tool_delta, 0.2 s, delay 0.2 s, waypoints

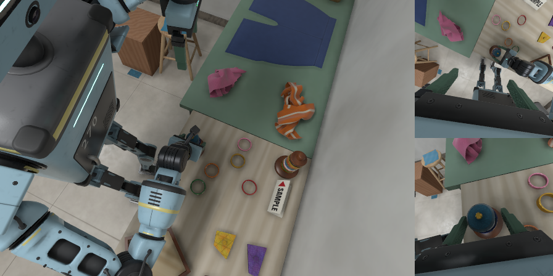R -26 759 305, 24 77 59, 92 0 -39, 75. L -33 383 398, 0 100 0, -18 0 -98, 110. Base. Camera 1641, 3 92 39, 100 -4 0

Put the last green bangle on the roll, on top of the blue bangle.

R468510461500500500500 L500500501500500500500 B500500500
